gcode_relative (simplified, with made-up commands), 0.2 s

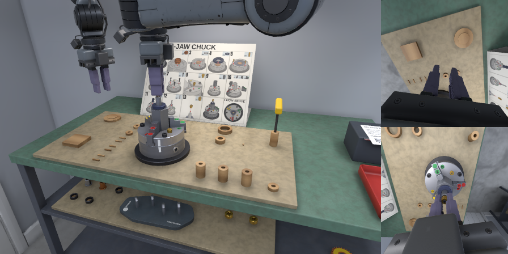R 255 88 195, 0 0 -100, -97 -25 1, 12. L 332 330 160, 0 0 -100, 92 -40 0, 24. Base. Camera -302 -206 382, 85 31 -43, 34 -94 -2

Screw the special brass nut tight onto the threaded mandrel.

T1 G91 G1 X-0.3 Y-0.9 Z-0.1 A-0.2 B0.0 C-24.6 S0.0
